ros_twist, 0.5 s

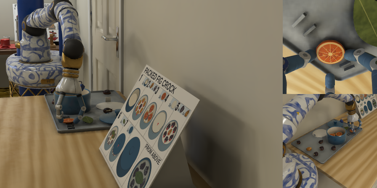R 725 53 827, 20 -16 -97, 92 38 12, 50, tips 0 -34 146, 30 18 146, -26 15 145. Base. Camera 2337 -142 1341, -93 27 -25, 28 96 1

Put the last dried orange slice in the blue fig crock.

twist: {linear: {x: -0.006, y: 0.002, z: 0.134}, angular: {x: 0.00, y: 0.00, z: -0.05}}
gripper: {position: 0.051}
thumb: {thumb_x: 0.000, thumb_y: -0.003, thumb_z: 0.001}
index: {index_x: 0.002, index_y: 0.002, index_z: 0.002}
middle: {middle_x: -0.004, middle_y: 0.000, middle_z: 0.002}
cmd_vel: {linear: {x: 0.000, y: 0.000}, angular: {z: 0.000}}
